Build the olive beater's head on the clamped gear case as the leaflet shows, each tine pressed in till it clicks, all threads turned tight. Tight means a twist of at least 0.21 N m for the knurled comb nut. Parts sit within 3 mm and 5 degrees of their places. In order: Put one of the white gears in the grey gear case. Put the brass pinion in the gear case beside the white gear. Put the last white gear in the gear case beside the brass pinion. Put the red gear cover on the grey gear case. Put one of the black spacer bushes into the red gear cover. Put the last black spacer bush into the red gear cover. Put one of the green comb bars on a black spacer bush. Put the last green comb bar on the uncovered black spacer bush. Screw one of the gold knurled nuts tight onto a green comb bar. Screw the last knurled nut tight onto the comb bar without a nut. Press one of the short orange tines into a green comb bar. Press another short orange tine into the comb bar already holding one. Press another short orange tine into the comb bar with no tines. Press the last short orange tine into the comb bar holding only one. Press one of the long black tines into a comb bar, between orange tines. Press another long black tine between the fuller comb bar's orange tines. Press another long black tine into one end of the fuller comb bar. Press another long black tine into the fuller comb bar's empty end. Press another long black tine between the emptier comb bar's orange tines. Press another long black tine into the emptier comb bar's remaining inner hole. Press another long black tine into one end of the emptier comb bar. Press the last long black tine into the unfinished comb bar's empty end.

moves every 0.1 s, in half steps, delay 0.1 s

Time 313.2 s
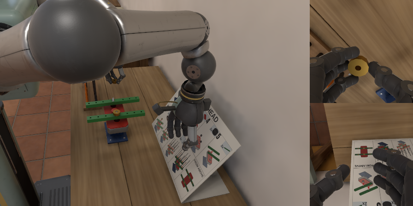C536 R529614365500600500470500595034t500474645i523525647m500526647r477525647e479525313 L462650503500600500592500461025t500518644i523488644m500476648r477490644e416552553

L501460465500410500500e525456479
L496462465500408500500e523456478
L496462465500410500500e519470482
L495462463500410500500e522478481
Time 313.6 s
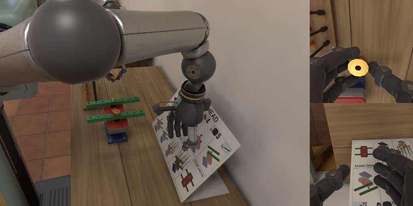C536 R529614365500600500470500595034t500474645i523525647m500526647r477525647e479525313 L462642496500600500596500527024t500518644i523489644m500476648r477490644e420542549

L496466461500408500500e526466472
L499468460500410500500e524460471
L500470458500410500500e525474474
L500472456500410500500i500501500m500519494r500501500e530486474
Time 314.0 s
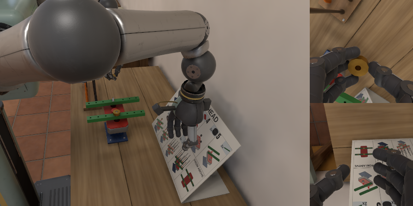C536 R529614365500600500470500595034t500474645i523525647m500526647r477525647e479525313 L462633486500600500550500586024t500518644i523489644m500476648r477490644e426534543

L502474453500410500500e532482469
L506478450500408500500e534466459
L507482446500410500500e535470457
L511486443500410500500e541490459
